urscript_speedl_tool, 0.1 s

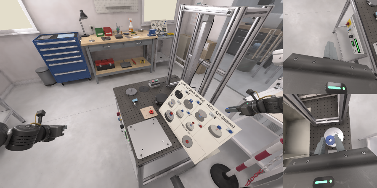R 565 537 476, -33 77 55, 86 1 50, 30. L -427 536 344, 2 74 67, 100 0 -3, 0. Base. Camera 1479, 0 65 76, 100 0 0

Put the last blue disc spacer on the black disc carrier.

speedl(in_tool([-0.076, 0.017, 0.080, 0.00, -0.03, -0.04]), a=5) # right
rq_move(213) # right
speedl(in_tool([-0.003, -0.003, -0.004, 0.00, 0.00, 0.00]), a=5) # left
rq_move(255) # left
set_base([0.000, 0.000, 0.00])
